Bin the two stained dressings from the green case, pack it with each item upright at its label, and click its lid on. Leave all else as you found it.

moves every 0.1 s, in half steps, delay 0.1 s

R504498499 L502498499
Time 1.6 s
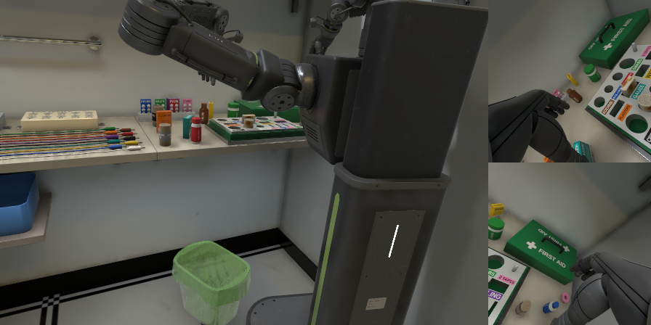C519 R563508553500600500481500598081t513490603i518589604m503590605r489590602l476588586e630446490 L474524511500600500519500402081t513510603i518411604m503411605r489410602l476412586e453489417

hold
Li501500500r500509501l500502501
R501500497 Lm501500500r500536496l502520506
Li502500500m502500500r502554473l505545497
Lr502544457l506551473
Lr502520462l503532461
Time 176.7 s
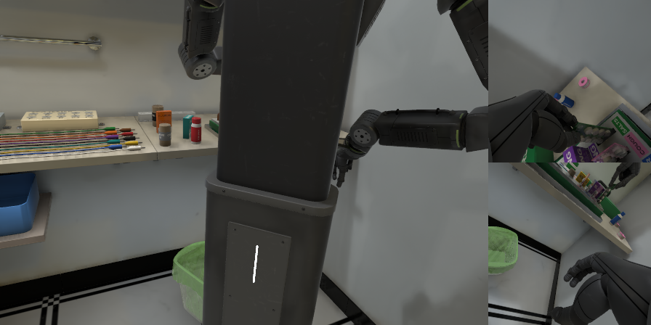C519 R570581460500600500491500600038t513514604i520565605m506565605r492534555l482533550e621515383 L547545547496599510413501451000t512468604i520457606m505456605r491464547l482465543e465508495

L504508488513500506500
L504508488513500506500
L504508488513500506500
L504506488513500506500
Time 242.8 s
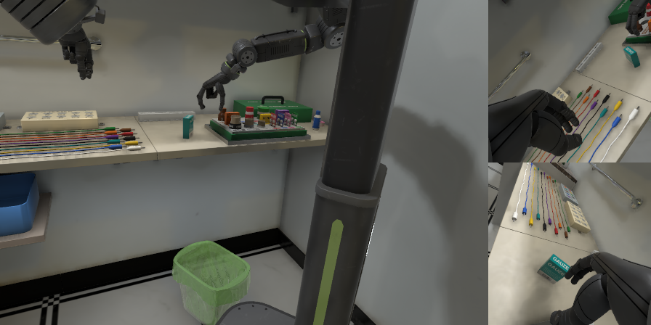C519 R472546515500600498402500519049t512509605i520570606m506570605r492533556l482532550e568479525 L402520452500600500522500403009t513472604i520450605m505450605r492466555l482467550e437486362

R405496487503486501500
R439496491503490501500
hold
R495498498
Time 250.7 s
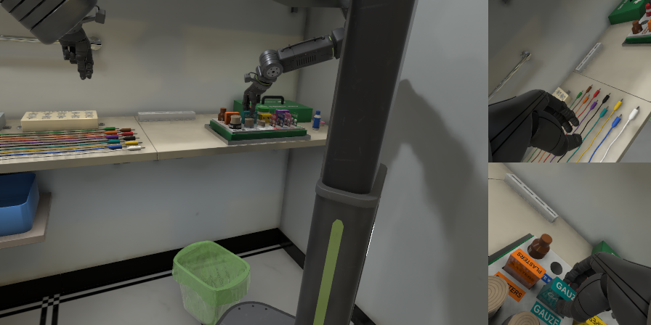C519 R507553538499600500458499591017t512524604i520553605m505553605r492535547l482535543e587479512 L402520452500600500522500403009t513472604i520450605m505450605r492466555l482467550e437486362

R501510497
R501506497
hold
hold
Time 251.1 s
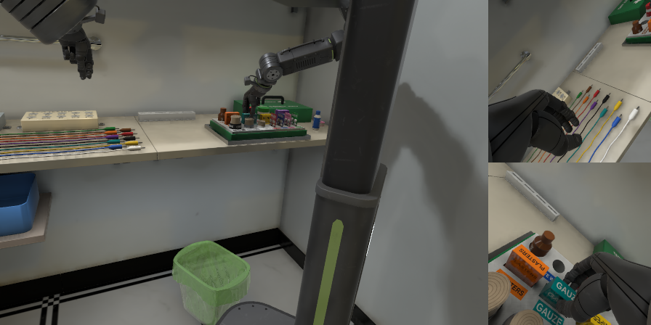C519 R507555538498600500458499591017t512524604i520553605m505553605r492535547l482535543e587480511 L402520452500600500522500403009t513472604i520450605m505450605r492466555l482467550e437486362

Rt501506498i499496499m500497499r500501500
R502498499t500501500i500499500m500499500r500501500
Rt500499500i500501500m500501500r500499500
Rt500499500i500502500m500502500r500499500
Rt500498500i500503500m500503500
R501494497t500498500i500503500m500503500
R504472499500502500500t500492500i500509500m500508500r500500502l500499502
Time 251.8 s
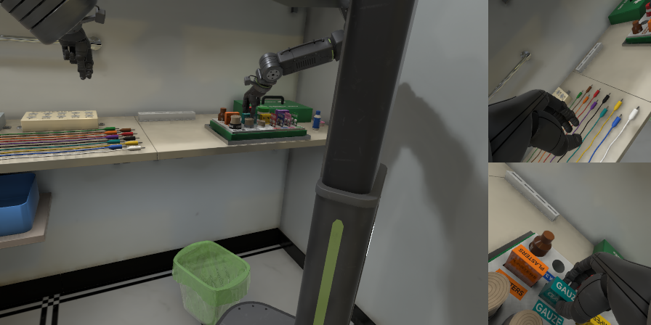C519 R507555538499600500458499591021t512522604i520555605m505556605r492535547l482535543e587480511 L402520452500600500522500403009t513472604i520450605m505450605r492466555l482467550e437486362

R511450500500508500500t500487500i500513500m500513500r500499503l500499504
R536446505500522500500t500483500i500517500m500517500r500499506
R567456513500534500500t500482500i500518500m500518500
R597474518500544500500i500512500l500500501e552462474
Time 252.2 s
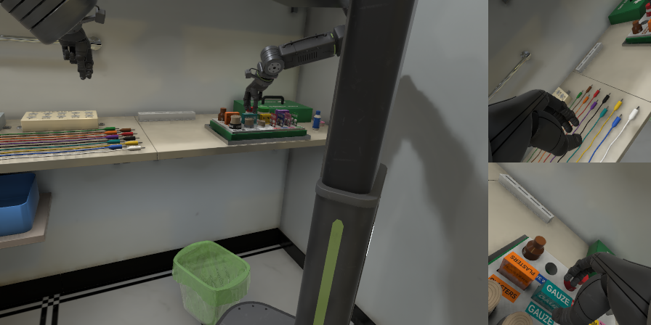C519 R509549539499600500462499593046t512510604i520569606m505569605r492534551l482534546e589477512 L402520452500600500522500403009t513472604i520450605m505450605r492466555l482467550e437486362

R616486524500546500500r500500502l500500501
R627494524499546498500r500500502l500500501
R630498525499548498500l501499503e554482430
R630500527501548497500e548506402
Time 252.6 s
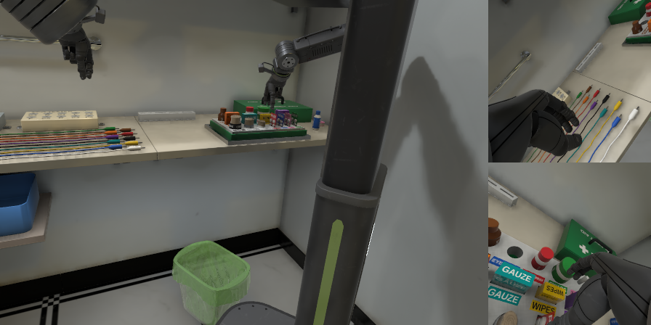C519 R527545543498600500488500599071t512498604i520580606m505581605r492533554l481534548e599470506 L402520452500600500522500403009t513472604i520450605m505450605r492466555l482467550e437486362

R630500527501548497500l500500501e537528383
R630498525501546497500l500500501e520542374
R630500525501548497500e505550380
R630500525502548499500e488554391
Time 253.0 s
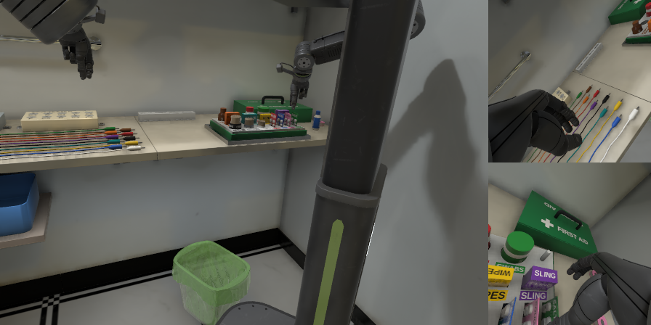C519 R550545548499600499517501599071t512497604i520580606m505581605r492533555l482533550e606472488 L402520452500600500522500403009t513472604i520450605m505450605r492466555l482467550e437486362

R630500525502548499500e475558407
R632500525499548498500e474548431
R629504523499546498500
R619514521499546498500
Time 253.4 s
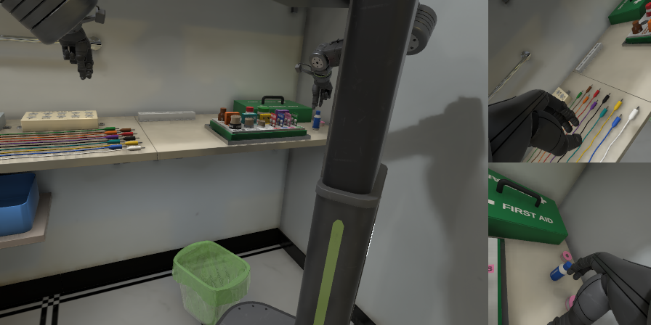C519 R572545553499600500544501590071t512497604i520580606m505581605r492533555l482533550e604481471 L402520452500600500522500403009t513472604i520450605m505450605r492466555l482467550e437486362

R603526518501546497500
R575546512501544497500
R548560507501540497500
R522550502499526498500
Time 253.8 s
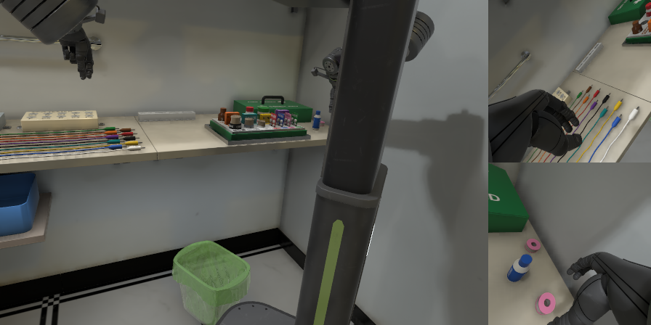C519 R591549557499600500567501574071t512497604i520581606m505581605r492533555l482533550e601485470 L402520452500600500522500403009t513472604i520450605m505450605r492466555l482467550e437486362

hold
hold
hold
hold
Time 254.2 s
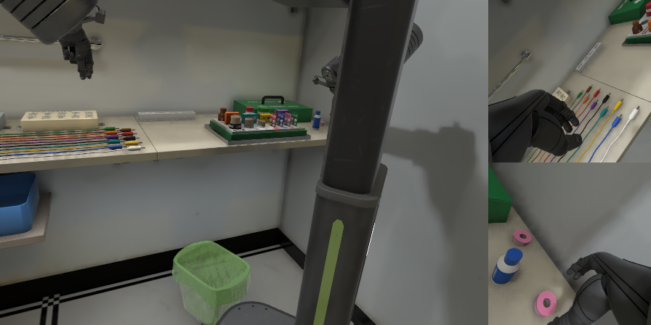C519 R593555558500600499575501566071t512497604i520581606m505581605r492533555l482533550e597489472 L402520452500600500522500403009t513472604i520450605m505450605r492466555l482467550e437486362

R501518497t500506500i500496499m500494500
R499536498502502499500t500512500i500490499m500488500
R499552498t500512500i500489500m500488500e482516509
R497556499t500512500i500487500m500488500
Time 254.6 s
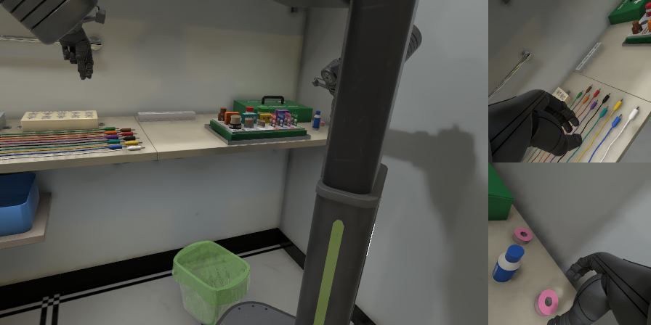C519 R594558558500600500575500566060t512503605i520576605m505575605r492533555l482533550e596490472 L402520452500600500522500403009t513472604i520450605m505450605r492466555l482467550e437486362

R499554498t500511500i500487500m500488500
R499548498t500511500i500488500m500489500
R499532498t500509500i500495500m500495500
Rt501499500i499500500m501500500
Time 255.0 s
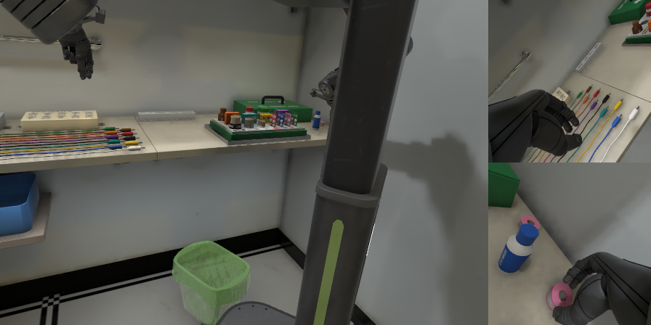C519 R593568558500600500575500566032t512516605i520561605m505560605r492533555l482533550e592493474 L402520452500600500522500403009t513472604i520450605m505450605r492466555l482467550e437486362

R501504497t501503499i500499499m500498499l500500499
Rt501507498i500496499m500496498r500500498l501500498
Rt501511498i500495499m500495499
Rr500500497l501500498
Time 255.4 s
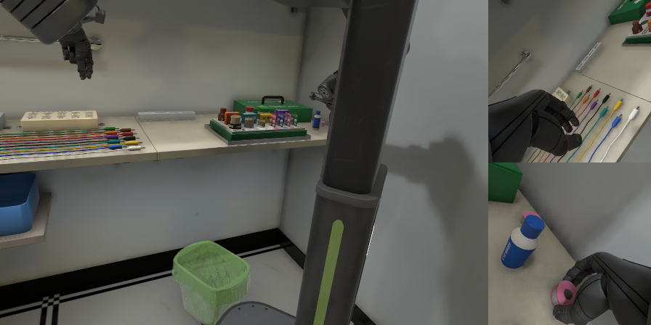C519 R593570558500600500575500566029t513518604i520559605m505559605r492533554l482533549e591494475 L402520452500600500522500403009t513472604i520450605m505450605r492466555l482467550e437486362

Rt500511498i499494499m500494499l501500498
Rm500493498r500500498
Rt500511498r500500498l500500498
Rr500500498l500500498
hold
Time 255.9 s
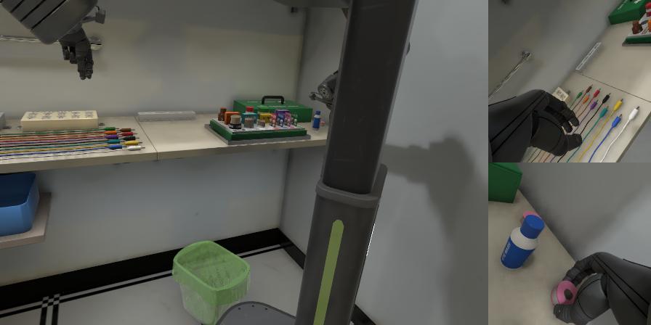C519 R593570558500600500575500566028t513518604i520558605m505559605r492533551l483533546e591494474 L402520452500600500522500403009t513472604i520450605m505450605r492466555l482467550e437486362

R501496497r500500498l500500498
R501474497500496500500
R499446498500488500500
R489416500500478500500
R475400503501470502500r500501499l500501499e553448488
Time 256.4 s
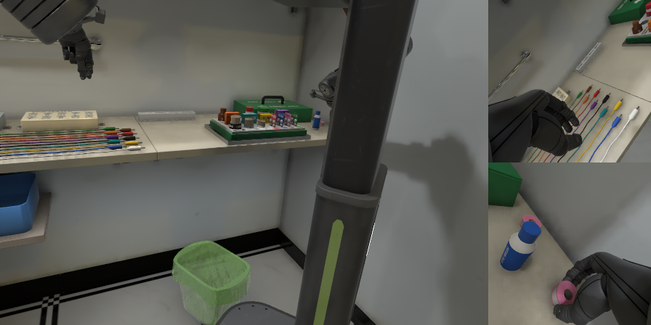C519 R593566558500600500574500568028t513518604i520558605m505559605r492533549l482533544e593493473 L402520452500600500522500403009t513472604i520450605m505450605r492466555l482467550e437486362

R449404507501462502500e547450499
R425420512500460500500e533462513
R401446516500460500500e513482527
R389470519500464500500r499501499l500501500e495500538
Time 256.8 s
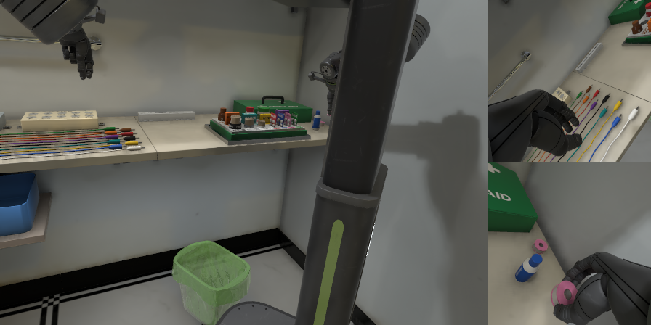C519 R585549559500600501558499581028t513518604i520558605m505559605r492534548l482534543e601485472 L402520452500600500522500403009t513472604i520450605m505450605r492466555l482467550e437486362

R383484519500466500500e486510546
R381490520501466502500e477514552
R381490520499468503500e474514555
R381492520499468503500e469514559
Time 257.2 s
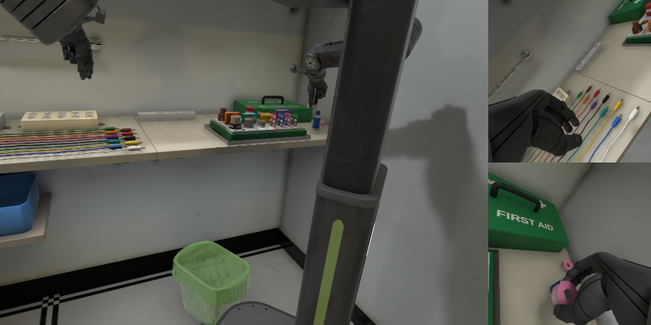C519 R565545562501600501539499592028t513518604i520558605m505559605r491535547l482535543e599485480 L402520452500600500522500403009t513472604i520450605m505450605r492466555l482467550e437486362

R381496520500466500500r500501500
R385502518500466500500
R408518516501468502500
R435530510501474502500
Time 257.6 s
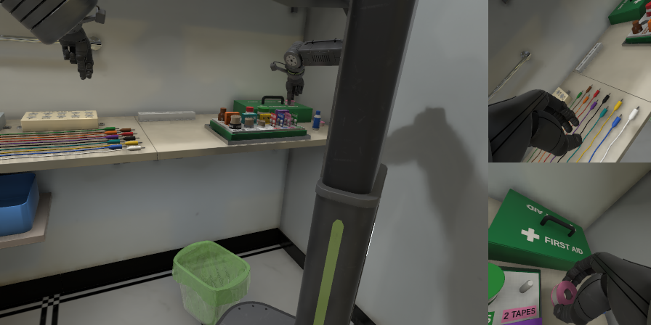C519 R543545566501600500520500598028t513518604i520558605m505559605r491535547l482535543e593488491 L402520452500600500522500403009t513472604i520450605m505450605r492466555l482467550e437486362

R465526505501482502500
hold
hold
R501500497
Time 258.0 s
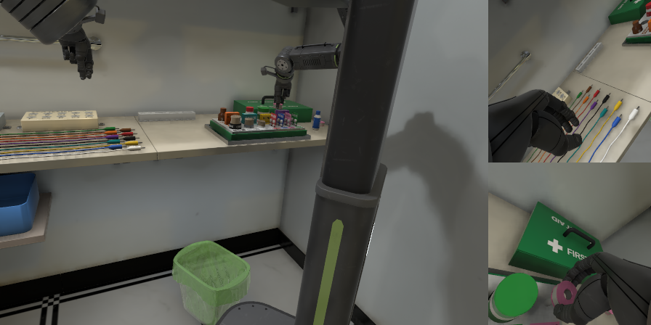C519 R534549568500600501507499600028t513518604i520558605m505559605r491536547l482535543e589490495 L402520452500600500522500403009t513472604i520450605m505450605r492466555l482467550e437486362

hold
hold
R499500498497500503500
R499502498494500507500
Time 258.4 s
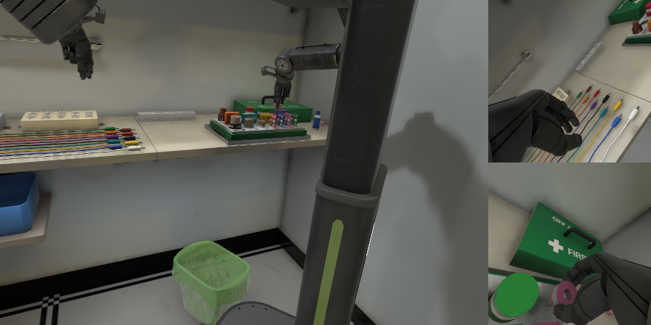C519 R534549568500600500507500600028t513518604i520558605m505559605r491536547l482535543e589490494 L402520452500600500522500403009t513472604i520450605m505450605r492466555l482467550e437486362

R500500500494500507500
R502500499
R502502499
R501508497
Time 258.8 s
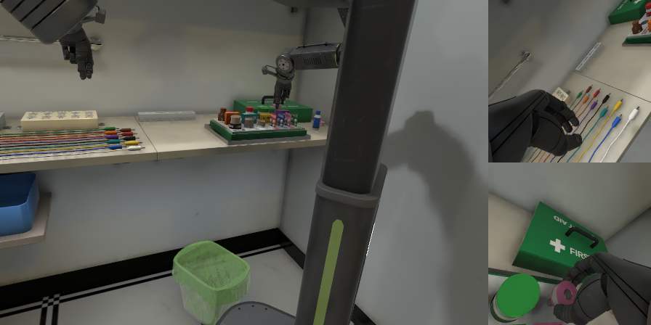C519 R534550568497600497507503600028t513518604i520558605m505559605r491536547l482535543e589490495 L402520452500600500522500403009t513472604i520450605m505450605r492466555l482467550e437486362

R501510497
R501512497
R501512497
R501512497
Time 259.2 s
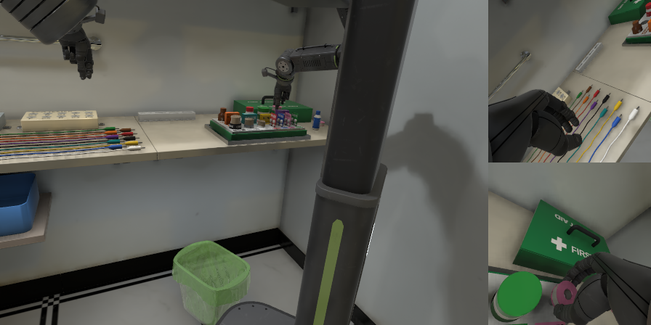C519 R534552568497600497507503600028t513518604i520558605m505559605r491536547l482535543e588490495 L402520452500600500522500403009t513472604i520450605m505450605r492466555l482467550e437486362

R501512497
R499510498e497500503
R499510498e497500503
R502510499e497502503
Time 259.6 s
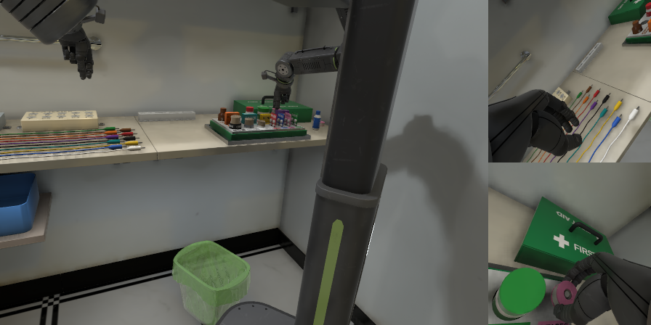C519 R534554568497600497507503600028t513518604i520558605m505559605r491536547l482535543e588491495 L402520452500600500522500403009t513472604i520450605m505450605r492466555l482467550e437486362

R501512497e496504500
R501512497
R501512497
R501512497
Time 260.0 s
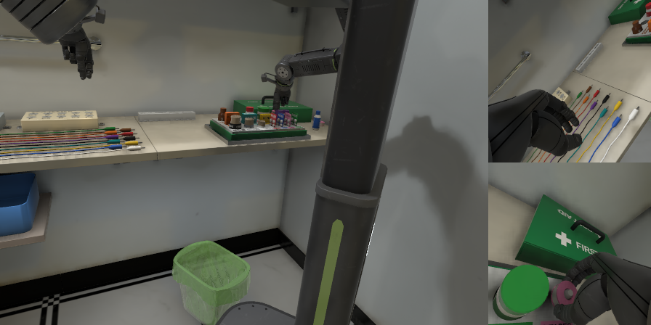C519 R534557568497600497507503600028t513518604i520558605m505559605r491536547l482535543e587491495 L402520452500600500522500403009t513472604i520450605m505450605r492466555l482467550e437486362

R501510497
R501510497
R502510499
R502510499
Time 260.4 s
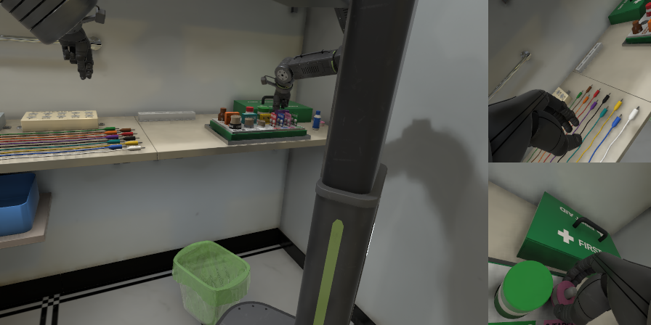C519 R534559568497600497507503600028t513518604i520558605m505559605r491536547l482535543e586492494 L402520452500600500522500403009t513472604i520450605m505450605r492466555l482467550e437486362

hold
R501498497
hold
hold
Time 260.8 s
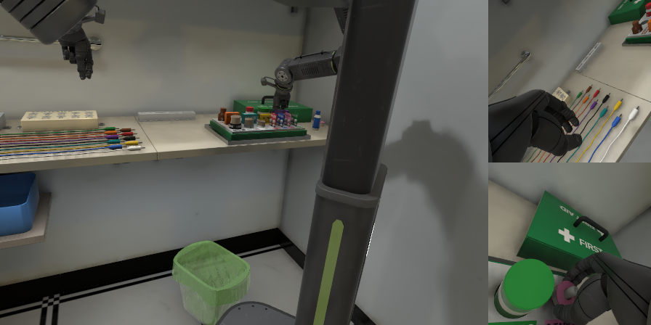C519 R534560568497600497507503600028t513518604i520558605m505558605r491536547l482535543e586493494 L402520452500600500522500403009t513472604i520450605m505450605r492466555l482467550e437486362

hold
hold
Rt499512498i500496500
Rt499510498i500497500m499495499
Rt500504500i500498500m500498500
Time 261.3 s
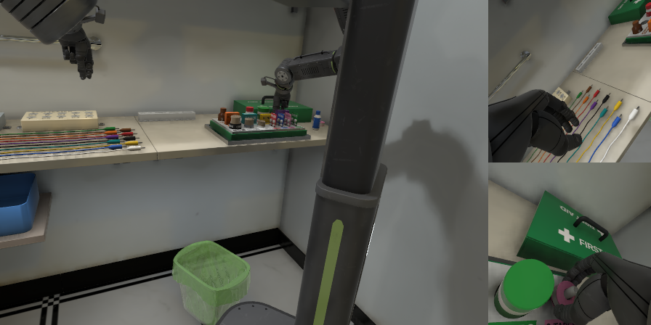C519 R534560568497600497507503600028t512518604i520558605m505559605r491536547l482535543e586493494 L402520452500600500522500403009t513472604i520450605m505450605r492466555l482467550e437486362

R500496500t501500500i500500499m501500500
Rt501499500i500501500m500501500
Rt500498500i500502500m500502500
R501498497t500498500i499503500m500502500
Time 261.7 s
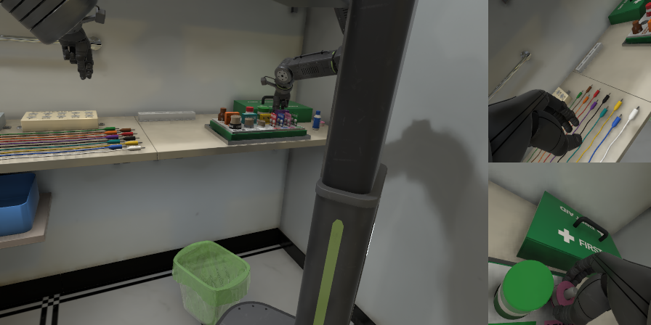C519 R534559568497600497507503600031t513516605i520559605m505560605r491536547l482535543e586492494 L402520452500600500522500403009t513472604i520450605m505450605r492466555l482467550e437486362

R501496497t500496500i499505500m500505500
R501476497t500491500i500511500m500510500r500499504l500499503
R504448499t500487500i500515500m500515500r500499503
R524430508501500497500t500486500i500516500m500515500r500498504l501498503
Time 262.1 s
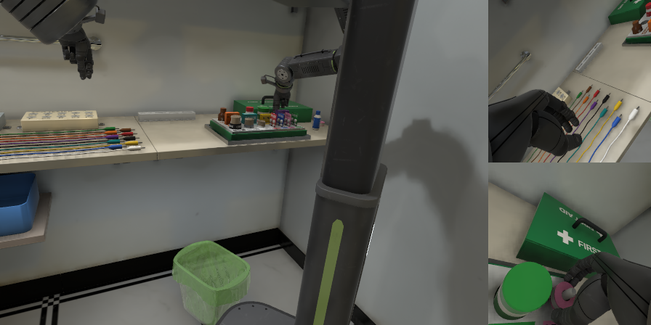C519 R534557568497600497507503600045t512510605i520567605m505568605r491535549l482534545e586492494 L402520452500600500522500403009t513472604i520450605m505450605r492466555l482467550e437486362

R551426521501500491500r500499504l501498503
R580446536500500489500m500505500
R601468547499500487500r500501503
R614488553499500487500r500500502l500500501e532454518
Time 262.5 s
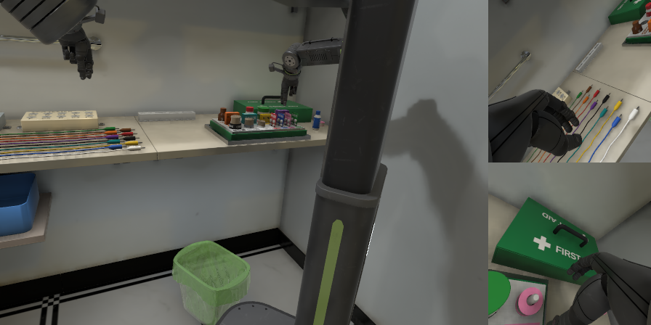C519 R544546572501600498507502600070t512498605i520580605m506580605r492534554l482532548e592486496 L402520452500600500522500403009t513472604i520450605m505450605r492466555l482467550e437486362

R620494555501500487500e527456520
R620496555501500487500e522458519
R620496555501500487500l500501501e516462520
R617500554503500486500e507468525
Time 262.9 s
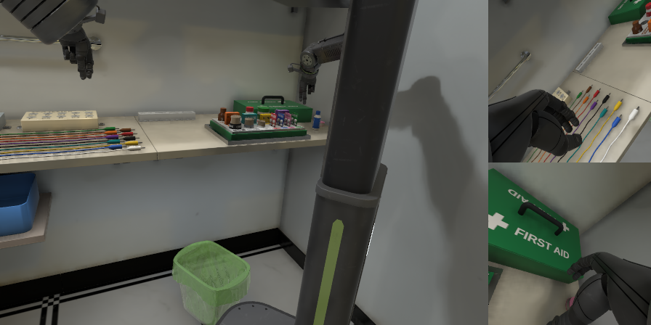C519 R565545583509600497507502600070t512498605i520580605m506580605r492533555l482532549e598478499 L402520452500600500522500403009t513472604i520450605m505450605r492466555l482467550e437486362

R616508552503500486500
R593534541503500486500
R565558529501500487500
R534556515500500489500
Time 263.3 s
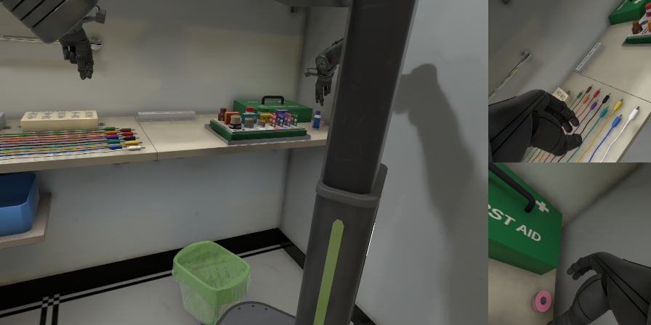C519 R584549592517599498507501600070t512498605i520580605m506580605r492533555l482533550e598473504 L402520452500600500522500403009t513472604i520450605m505450605r492466555l482467550e437485362

R514532503
hold
hold
hold
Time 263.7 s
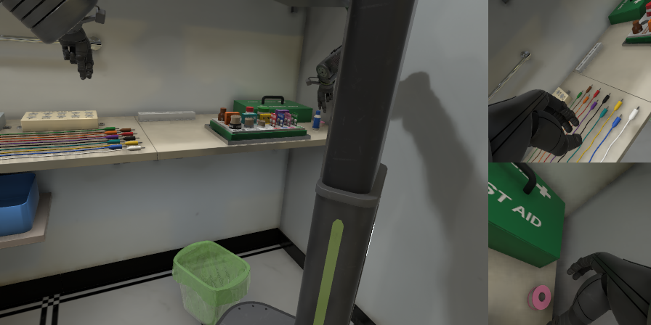C519 R587554593520598498507500600070t512498605i520580605m506580605r492533555l482533550e594476506 L402520452500600500522500403009t513472604i520450605m505450605r492466555l482467550e437485362

R497518499502500499500i500498500m500499500
R496538501t500506500i500493500m500493500
R496552501t500511500i500488500m500488500
R496556500i500488500m500488500
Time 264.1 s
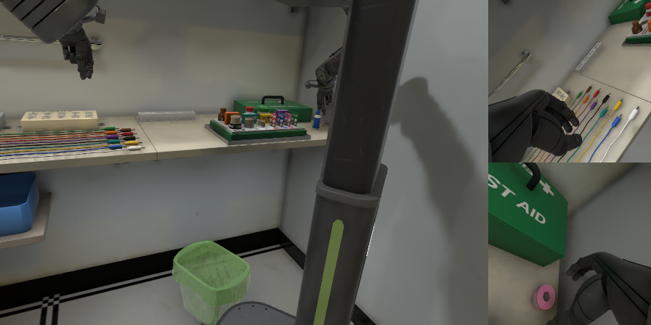C519 R586559593521598499507500600063t513501605i520576605m506576605r492533555l482533550e592478507 L402520452500600500522500403009t513472604i520450605m505450605r492466555l482467550e437485362

R497554497t500509500i500488500m500488500
R499548496t500510500i500488500m500488500
R501532497t500510500i500495500m500495500
Rt500509500i500495500m500494500
